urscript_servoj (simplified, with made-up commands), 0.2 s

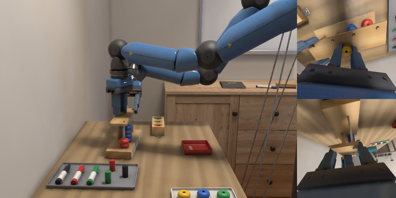R joints 5 25 79 44 -95 -74, 620 -108 886, 16 68 -71, -97 23 0, 58. L joints -24 51 48 0 -99 -16, 651 -37 900, 0 0 -100, 65 76 0, 27. Torso joints 648. Base. Camera 684 1135 1213, -11 -97 -22, -99 12 0
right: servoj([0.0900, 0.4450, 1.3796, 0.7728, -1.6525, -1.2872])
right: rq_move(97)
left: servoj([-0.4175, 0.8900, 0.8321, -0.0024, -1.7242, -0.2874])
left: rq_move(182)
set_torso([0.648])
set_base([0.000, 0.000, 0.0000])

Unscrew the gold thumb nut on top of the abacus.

right: servoj([0.0905, 0.4455, 1.3784, 0.7731, -1.6526, -1.2874])
right: rq_move(129)
left: servoj([-0.4135, 0.8925, 0.8287, 0.0065, -1.7201, 0.1898])
left: rq_move(215)
set_base([0.000, 0.000, -0.0001])
